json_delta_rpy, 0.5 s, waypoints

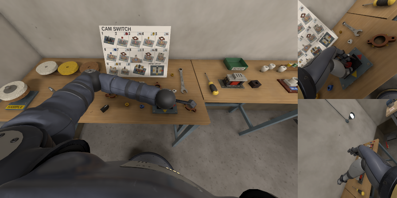R 358 -444 1327, 90 43 -4, 43 -90 0, 96, tips 15 -12 123, 21 106 124, 4 106 125, -13 107 122, -28 104 102. L 442 -1 890, 1 1 -100, -100 -2 -1, 24, tips 15 -28 124, 21 -66 125, 4 -68 125, -13 -65 121, -28 -66 109. Head 14 56. Camera 119 17 1395, 54 13 -83, 24 -97 0

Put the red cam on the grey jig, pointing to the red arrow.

{"right": {"position": {"x": 0.0, "y": 0.1, "z": 0.1}}, "left": {"position": {"x": -0.2, "y": 0.2, "z": 27.3}, "grip": 0.34, "thumb": {"thumb_x": -0.1, "thumb_y": 5.8, "thumb_z": 0.8}, "index": {"index_x": 0.0, "index_y": -2.8, "index_z": 1.0}, "middle": {"middle_x": 0.0, "middle_y": -1.4, "middle_z": 0.0}, "ring": {"ring_x": 0.0, "ring_y": -4.9, "ring_z": 0.0}, "little": {"little_x": 0.0, "little_y": -6.0, "little_z": 0.0}}, "head": {"pan": -0.1, "tilt": 0.0}}
